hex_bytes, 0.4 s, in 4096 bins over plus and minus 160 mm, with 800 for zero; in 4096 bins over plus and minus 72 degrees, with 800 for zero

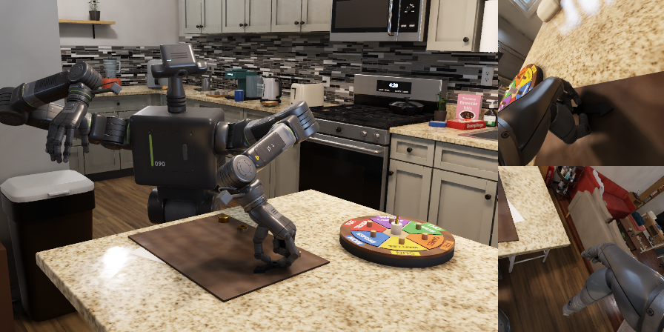R -466 291 1329, 0 100 0, -20 0 -98, 96, tips 15 -12 123, 21 106 124, 4 106 125, -13 107 122, -28 104 102. L 65 477 1037, 0 100 0, -91 0 41, 10, tips 17 -29 107, 18 -63 108, 6 -44 67, -10 -40 59, -21 -40 54. Base. Camera 484, 0 23 97, 100 -1 0

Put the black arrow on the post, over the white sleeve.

8008008008008008000008008008008008008008008008008008008008008008007D97DC6B87FE7FD824FFF8008008008008008008007FF7E18017F57EB7F97F07E2800800800
